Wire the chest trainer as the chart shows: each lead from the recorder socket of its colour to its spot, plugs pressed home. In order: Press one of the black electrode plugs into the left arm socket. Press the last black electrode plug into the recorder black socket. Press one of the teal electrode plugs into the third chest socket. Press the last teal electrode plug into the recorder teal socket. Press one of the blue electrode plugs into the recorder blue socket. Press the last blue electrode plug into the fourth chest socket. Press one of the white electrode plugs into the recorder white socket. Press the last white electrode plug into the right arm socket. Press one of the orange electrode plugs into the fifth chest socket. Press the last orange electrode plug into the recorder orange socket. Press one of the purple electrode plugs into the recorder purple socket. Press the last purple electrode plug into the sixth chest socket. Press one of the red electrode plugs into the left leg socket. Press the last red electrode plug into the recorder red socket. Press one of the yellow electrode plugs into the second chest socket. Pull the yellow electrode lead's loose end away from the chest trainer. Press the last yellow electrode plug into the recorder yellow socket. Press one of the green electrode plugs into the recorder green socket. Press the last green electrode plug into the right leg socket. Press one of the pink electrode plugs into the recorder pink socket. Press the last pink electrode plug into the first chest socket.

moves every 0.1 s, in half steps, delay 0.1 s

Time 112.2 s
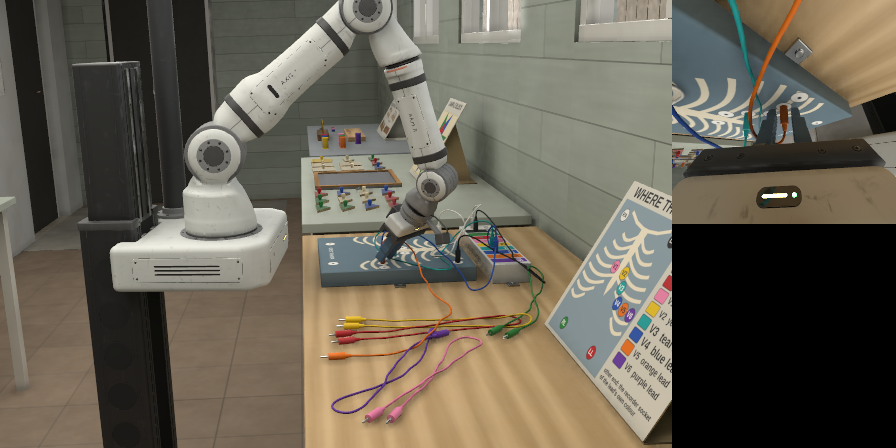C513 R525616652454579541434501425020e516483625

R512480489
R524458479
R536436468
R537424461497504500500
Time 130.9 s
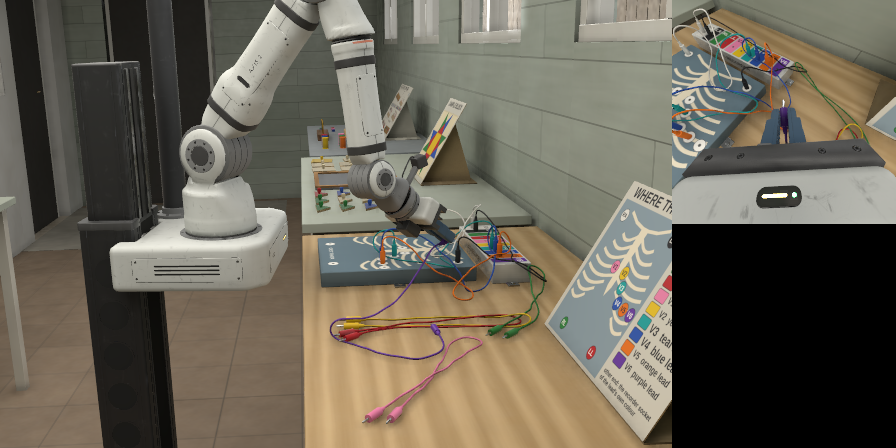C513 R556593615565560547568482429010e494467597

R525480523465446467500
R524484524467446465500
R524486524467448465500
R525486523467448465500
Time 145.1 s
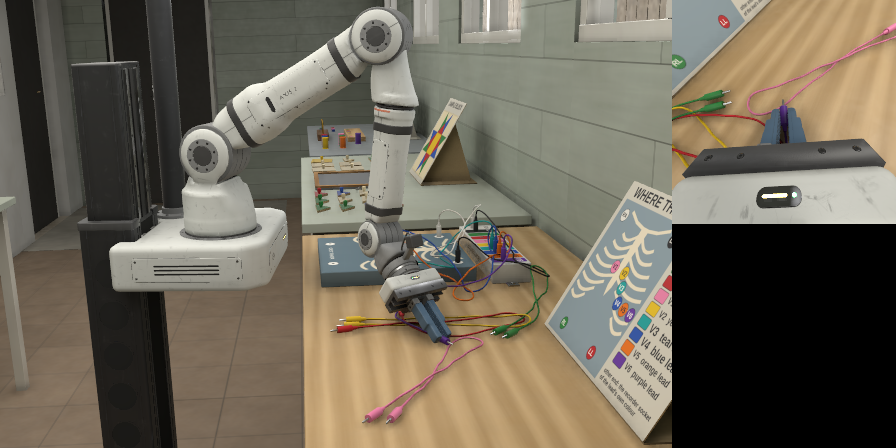C513 R545626557542561433415500447011e522496596

R506450502
R500410503501500501500
R495388506504500501500
R494378519510500498500
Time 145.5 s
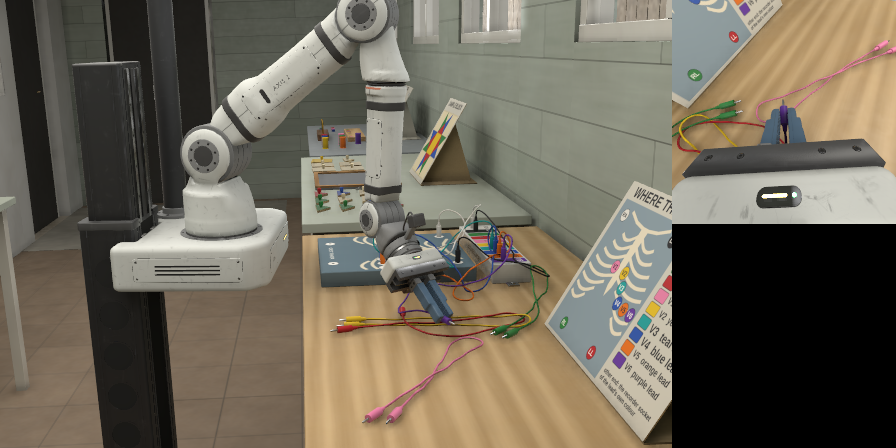C513 R546611558542563434416500446011e511480599

R492384536520500496500
R486410570538500493500
R481438600556500494500
R476462620566500497500
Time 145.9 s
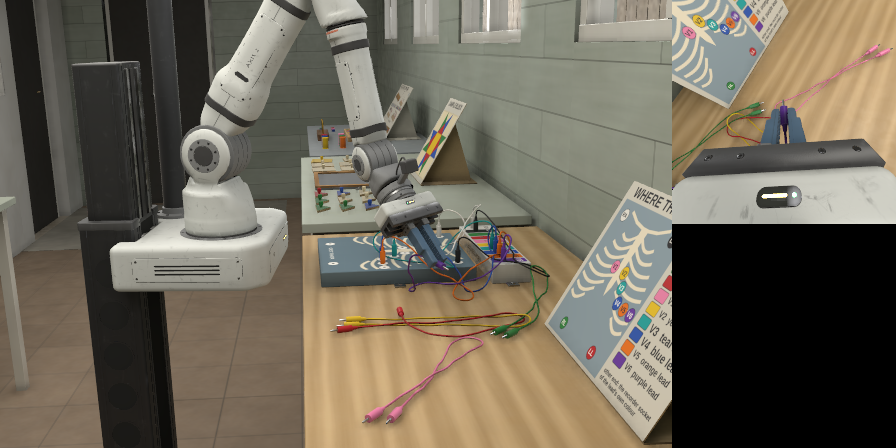C513 R544592570545575451416516448011e485460608

R474474629570500503500
R470482634570500511500
R471484635570500517500
R471486632569498524500
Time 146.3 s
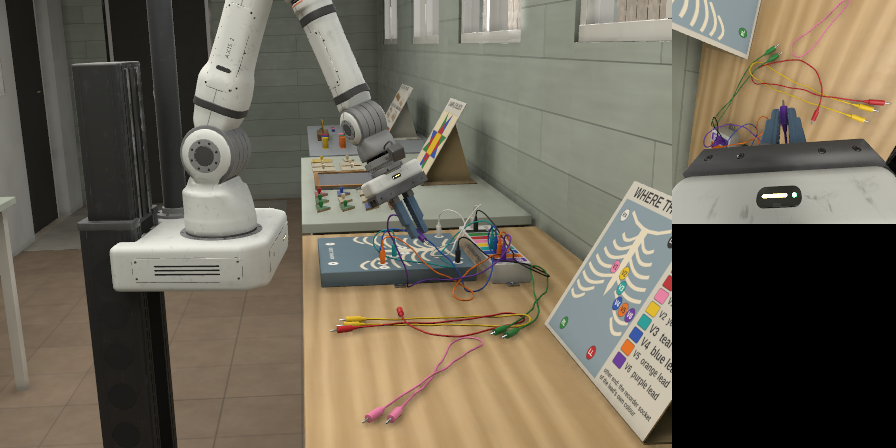C513 R538587597540591491414534461011e468453613

R471488629566498531500
R466492625561496540500
R466494620558494546500
R466498611554490551500
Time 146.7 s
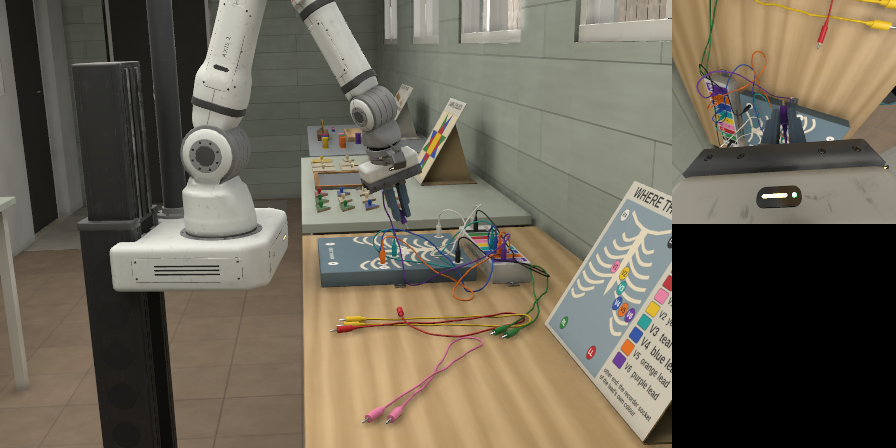C513 R531585623516593532407525472011e469453614

R468504603547490552500
R473534585538490547500
R480566565528492538500
R489590536518494524500
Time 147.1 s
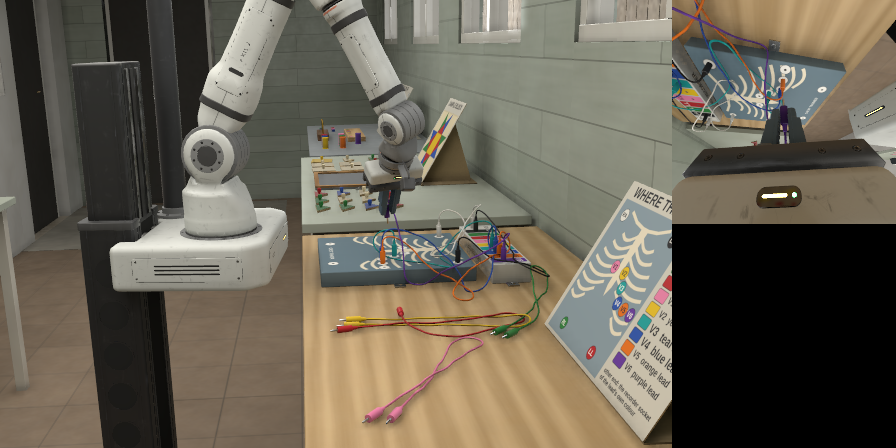C513 R526591640485581556405503470011e489461614

R495596517508498512500
R498584506
R499566501497500500500
R500536497
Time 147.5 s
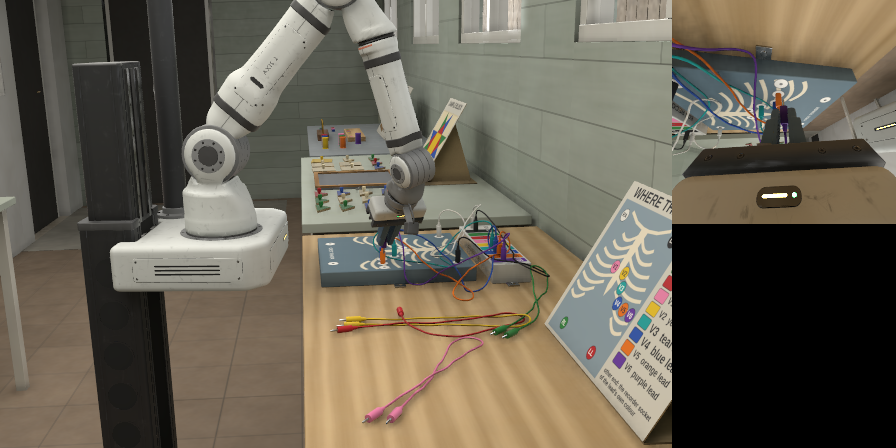C513 R525608643479578558405499468011e506473612

R500514497
hold
hold
R500508503
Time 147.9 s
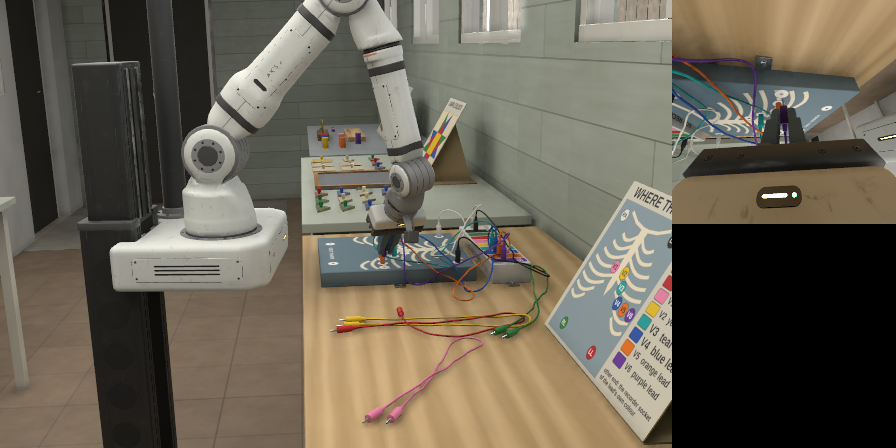C513 R525610643479579558405499468011e507474612

R500516506
R500518506
R501516501
R500516500
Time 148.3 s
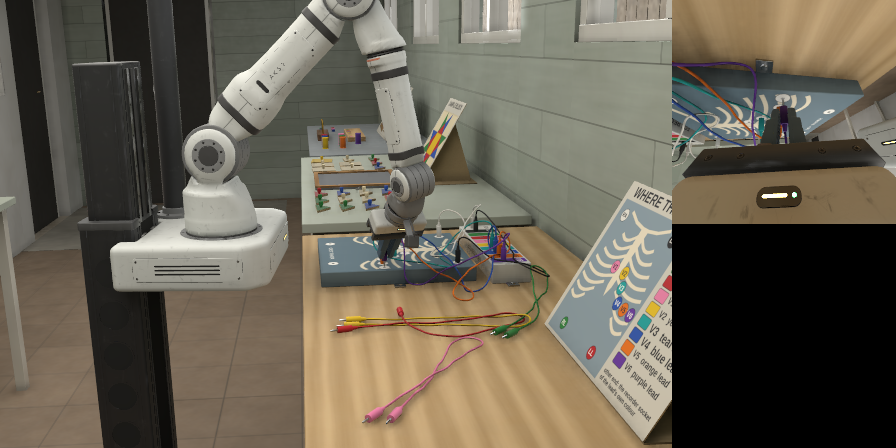C513 R525613643479579558405498468011e510477612

R500516500
R500514497499500499500
hold
hold
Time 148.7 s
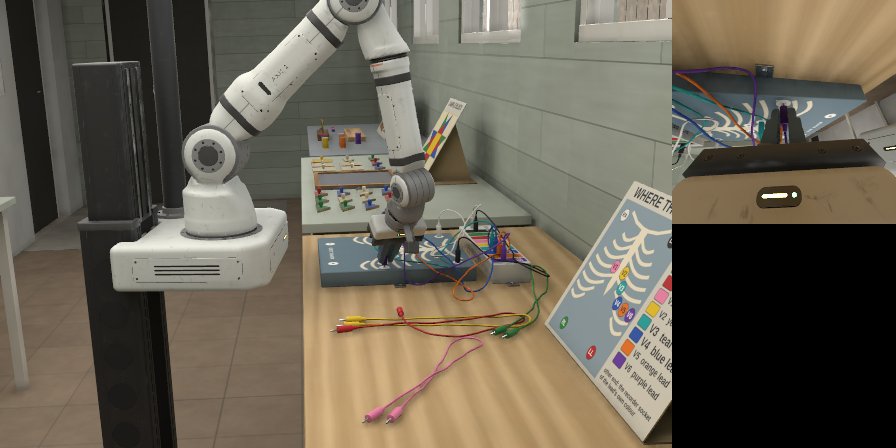C513 R525615643480578559405499468011e511479612

R500510497
R500516497
R501520499
R501520499
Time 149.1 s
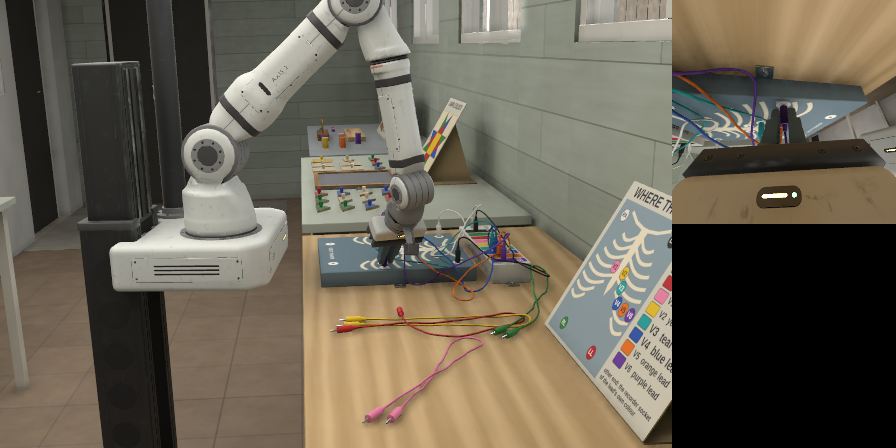C513 R525617644480578559405499468011e513480611

hold
hold
R500506497
R500500497496500499510
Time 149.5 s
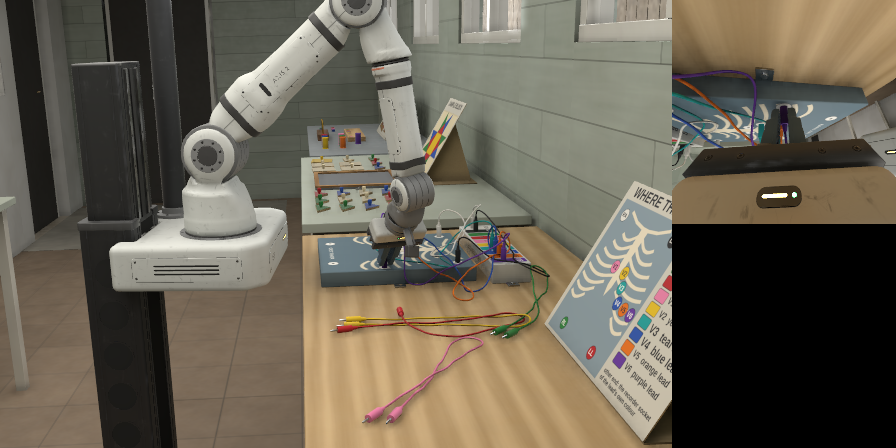C513 R525617644479578559405499468011e513480611

hold
hold
hold
R501496499
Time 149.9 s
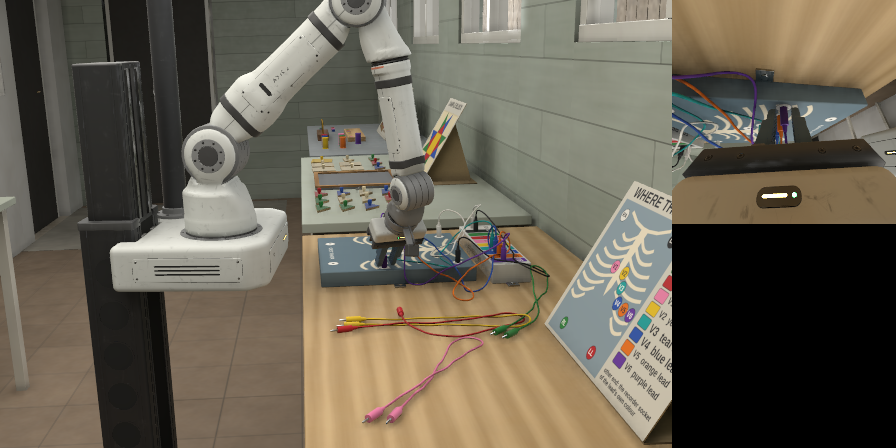C513 R525617643480579558405499468021e512479612

R506476484
R511454470501500501500
R516430455500500500500
R518422449498504496500
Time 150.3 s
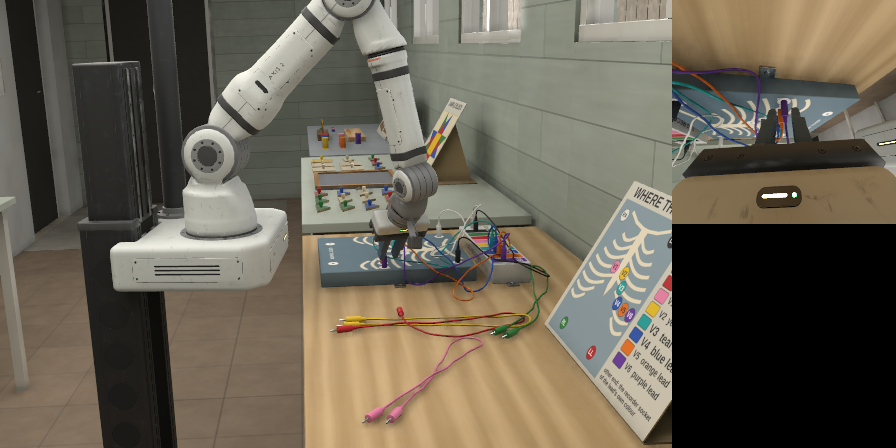C513 R527608638480579558405499468021e506474609

R526432453494526489500
R529456459491550484500
R533480460486564485500
R534496455484566488500
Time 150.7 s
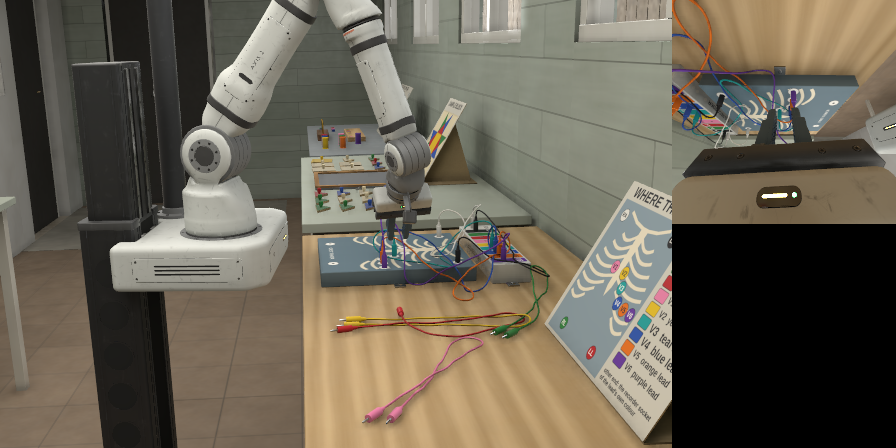C513 R533598628504583555400507497021e492464606

R532504451481568491500
R531506447478568494500
R526506443476568497500
R525506442476566500500
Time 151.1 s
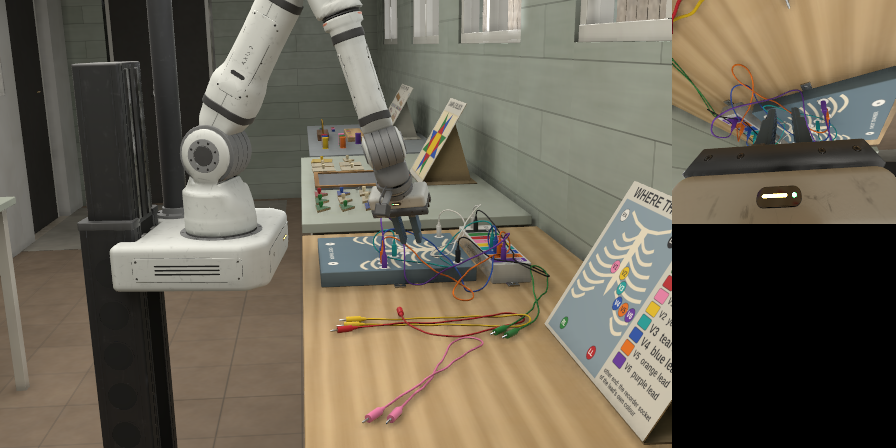C513 R540599618530589534410514542021e486460607

R519506439475566504500
R516506440475566507500
R511504440476568509500
R506504442480568514500
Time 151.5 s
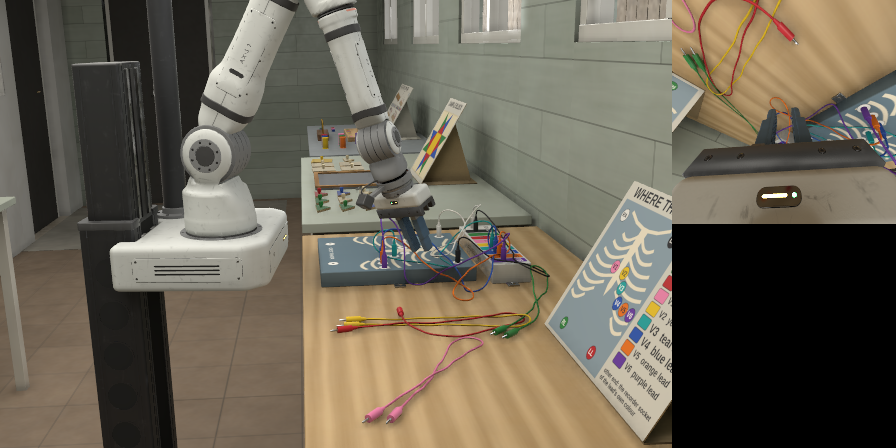C513 R543600605535594503438521575021e484459611

R501504445483568517500
R498504448488568519500
R494504452493568520500
R490504457498568520500
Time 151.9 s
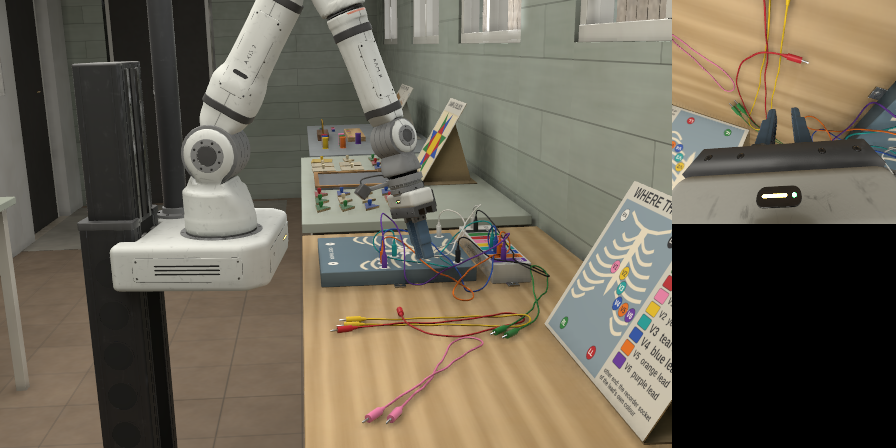C513 R542601594518597481477523595021e488461612

R488502462503568521500
R485502465507566522500
R484504467511566521500
R483504471515566519500
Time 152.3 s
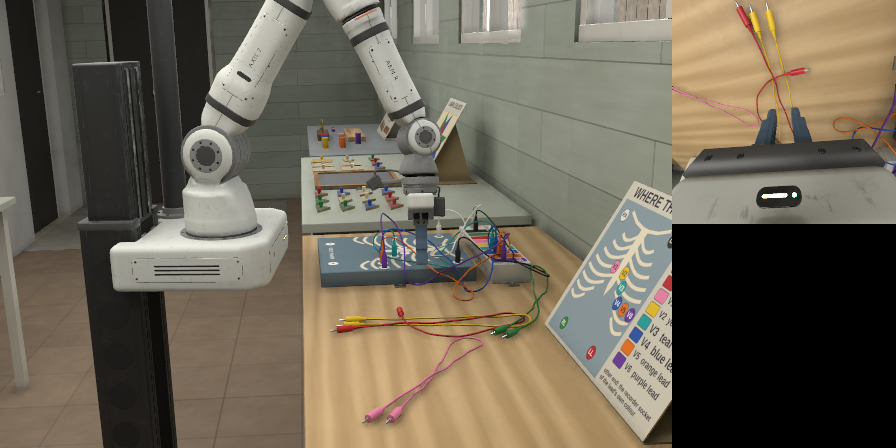C513 R539602587494598483520518596021e493464608

R482502476520566520500
R483502480522564520500
R483502483527562518500
R482500484529562518500
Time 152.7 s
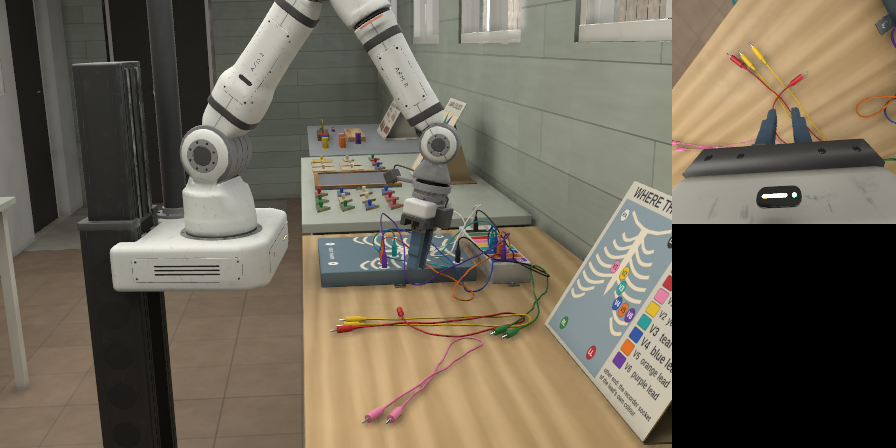C513 R535602583477597505560510580021e497469599

R482498484534560516500
R484500485535560515500
R484500488538558512500
R485500490540556512500
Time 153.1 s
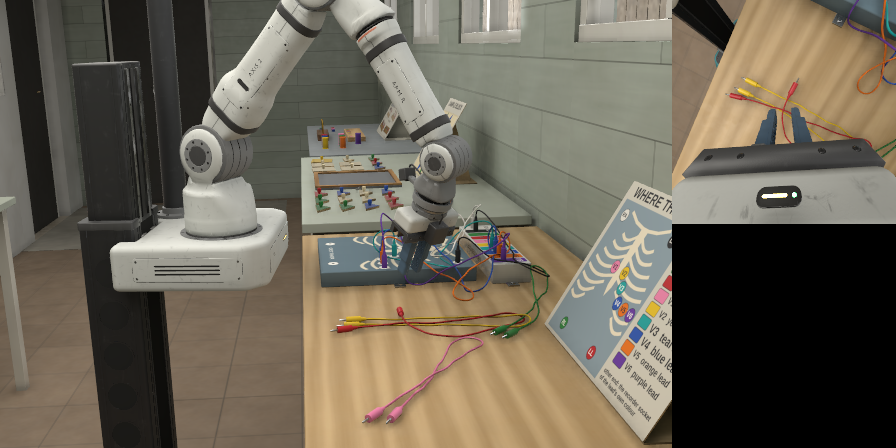C513 R532602580477589539587501549021e497474586

R487504491543556512500
R488514492545554510500
R490536496543552509500
R492556501540546506500
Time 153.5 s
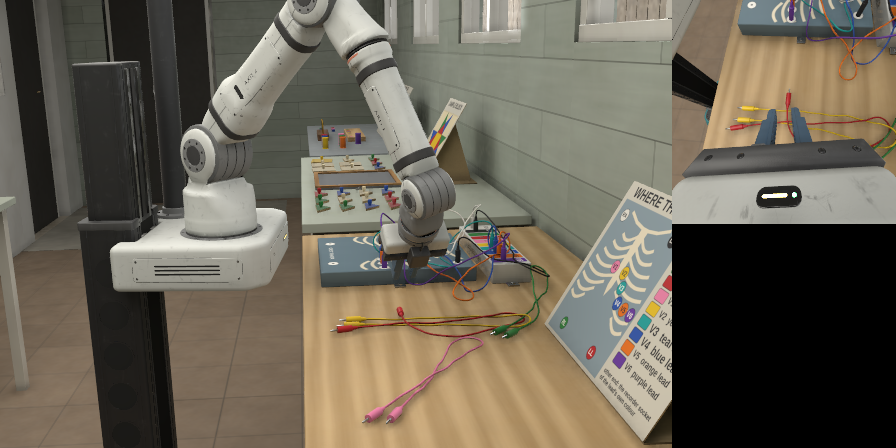C513 R529605578492571570599499512021e497483570

R496564504527532503500
R499558507513516501500
R499534507
hold
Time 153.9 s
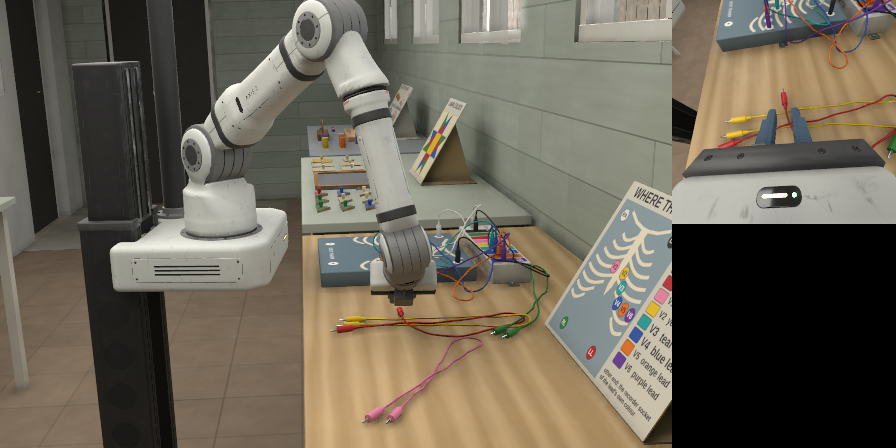C513 R529617580503561579600500497021e500495560

R500502500
R500500500
R500502503
R500506518500498500500
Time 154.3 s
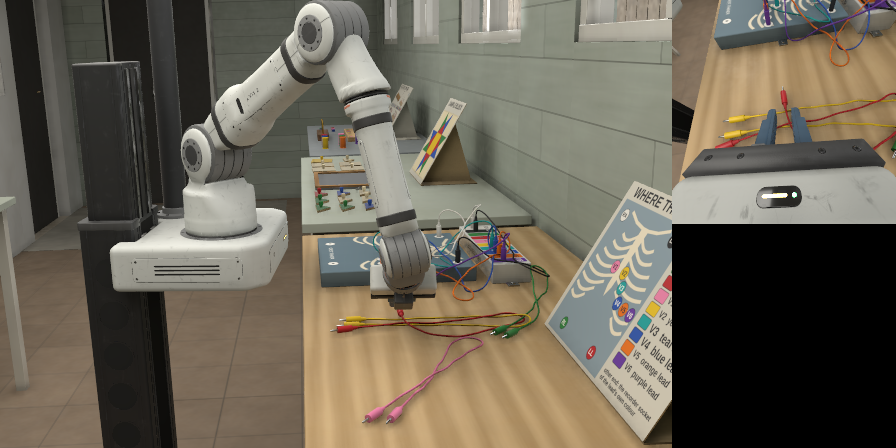C513 R529617580503561579600500497021e500495560

R501516538500496500500
R503524554500492500500
R502528558500492500500
R501532547500494500500
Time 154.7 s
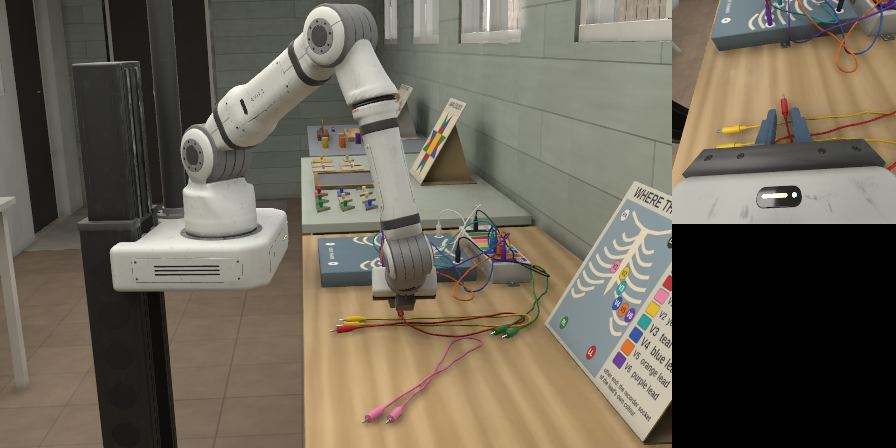C513 R529621589499561579600500502021e505497564

R500534530
R499526513
R500516503
R500508500
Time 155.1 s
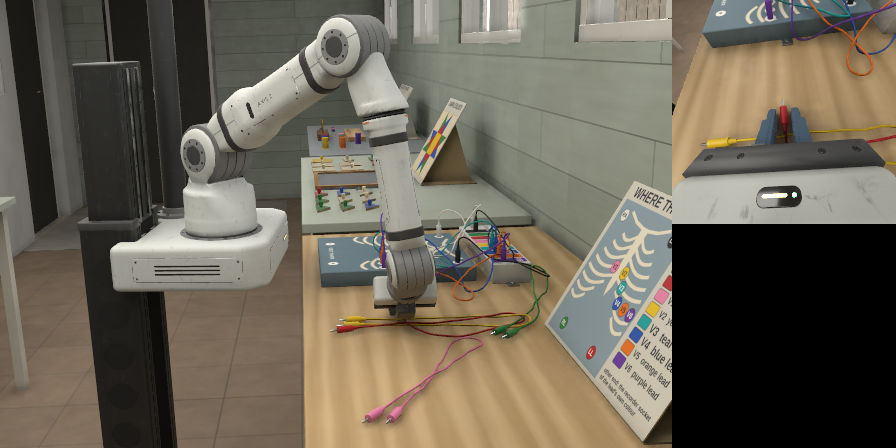C513 R529626593498561579600500503021e509500564

hold
R500506500497500500479
hold
hold
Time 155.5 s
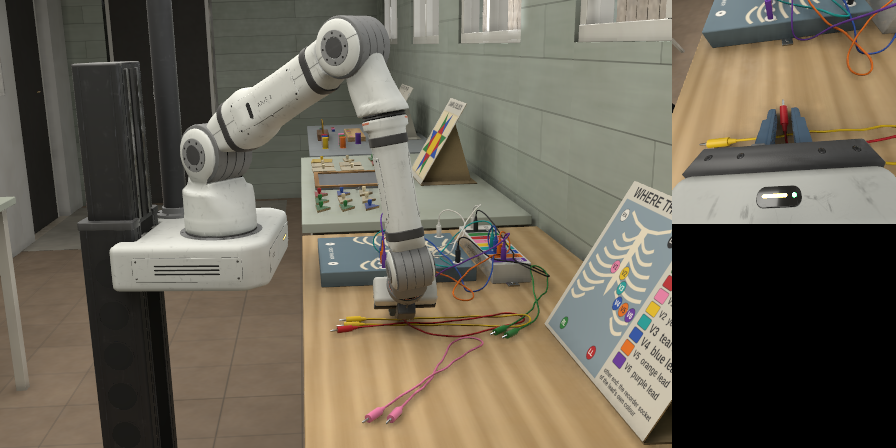C513 R529626593498561579600500503016e509500564

hold
hold
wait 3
R500480500500500500500
R500448500
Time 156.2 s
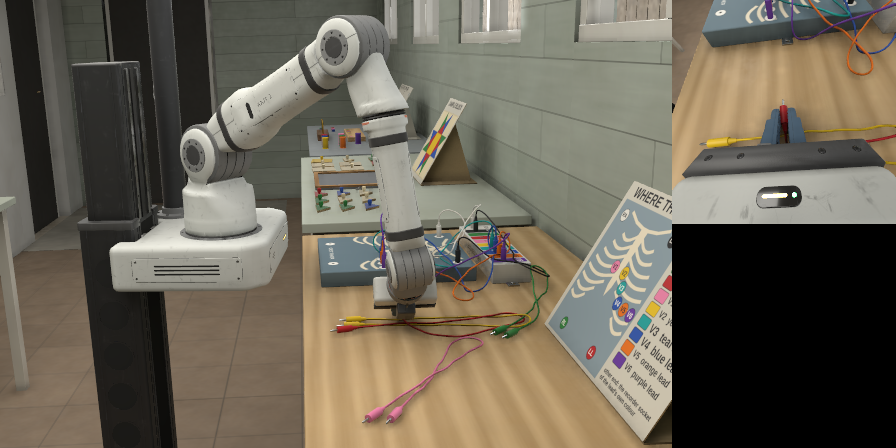C513 R529626593498561579600500503011e508500565

R501410501497496500500
R503388505493490499500
R512388508481476494500
R520402510471462488500
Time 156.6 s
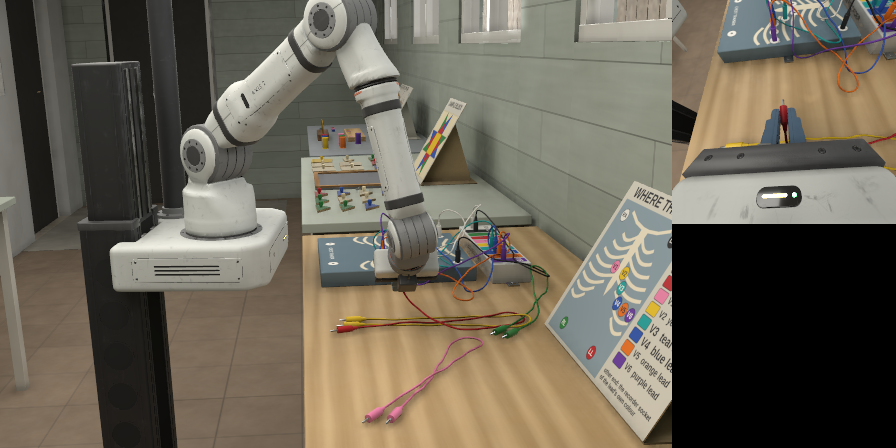C513 R530608594495564576600499507011e500482575

R530428511461452484500
R535454512458448481500
R539476510459448480500
R540486512460448478500
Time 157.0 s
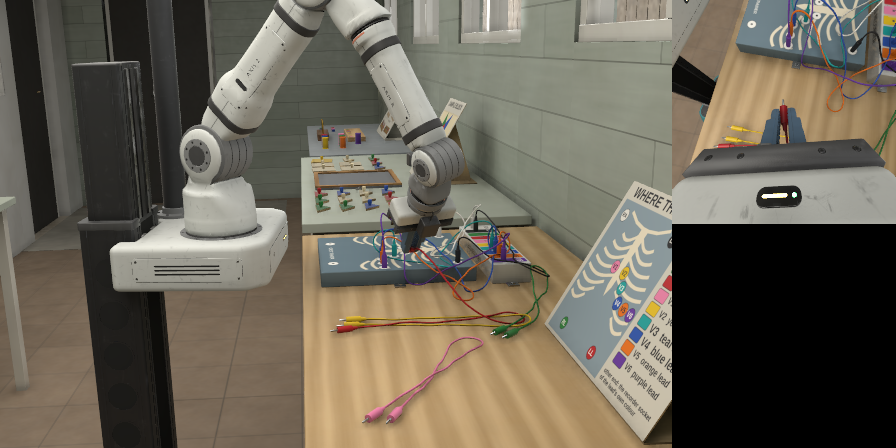C513 R536594596482584552591494541011e496470593

R543492512460446478500
R543494514460446475500
R542492516463446475500
R541492517466444475500
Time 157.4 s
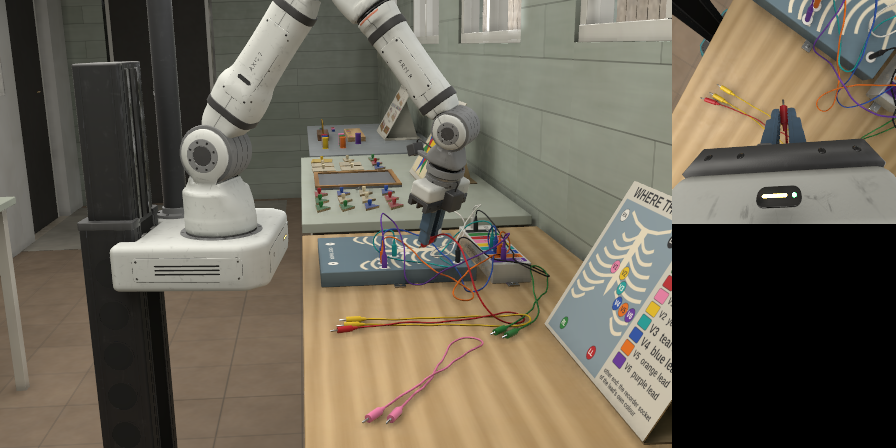C513 R545593598483597519568498573011e494465606

R539490519466442475500
R538490520469442475500
R535488523473442473500
R531490525476440473500
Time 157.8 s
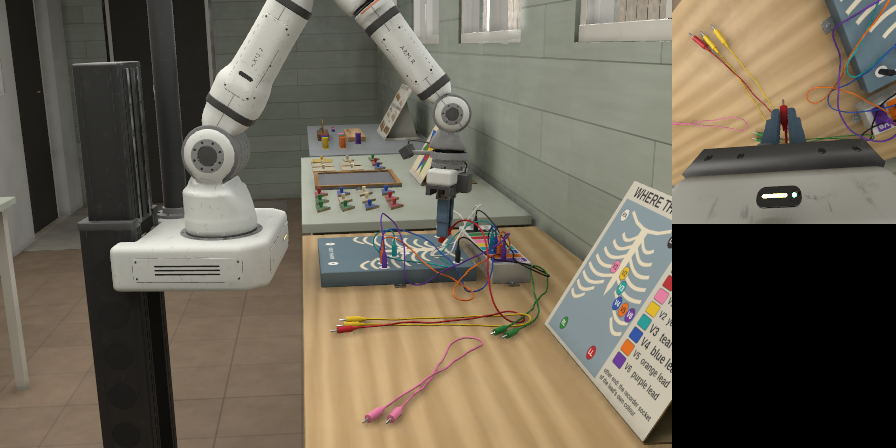C513 R553591603498600492533508594011e490462615

R529490528477438474500
R525490533480438477500
R519488536484436475500
R511488539489434477500
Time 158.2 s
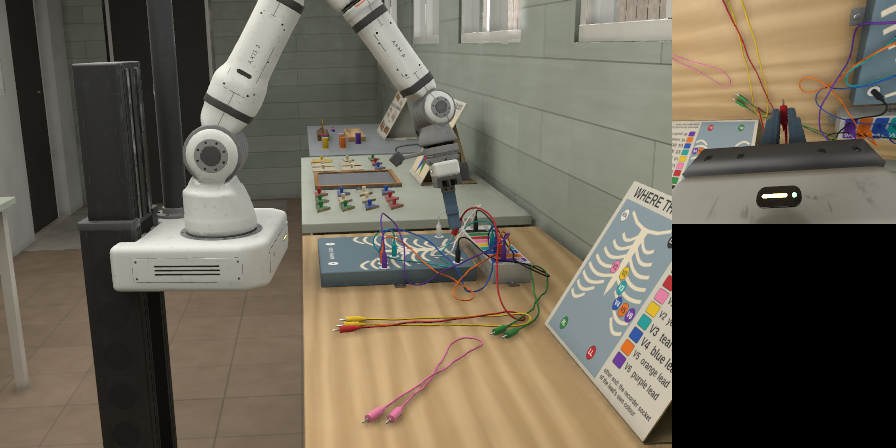C513 R559589609522596481493521598011e485459620

R503488542492434479500
R496490544495434482500
R487492548499432483500
R478492552503430484500
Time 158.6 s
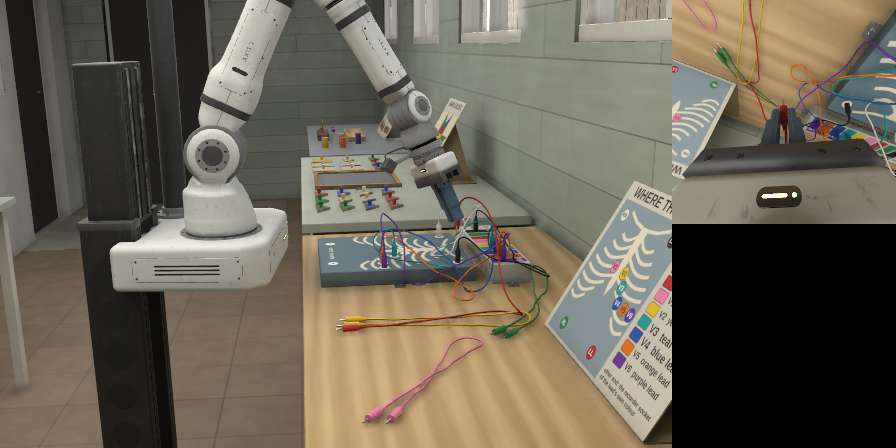C513 R560587618542590492453530583011e479457621

R465494555506430490500
R454496555508432494500
R440498556511430499500
R431496557513430501500
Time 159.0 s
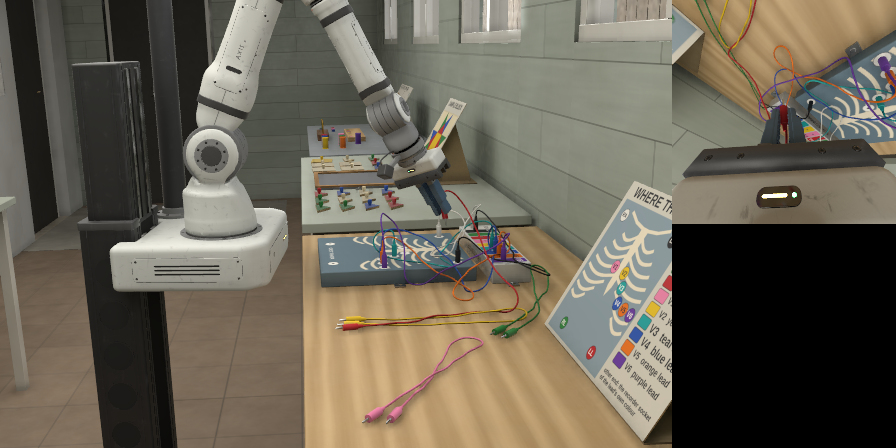C513 R552585629546587518421531553011e474455619

R423498554514430505500
R415500553513430509500
R409500548512430513500
R405500544509432516500
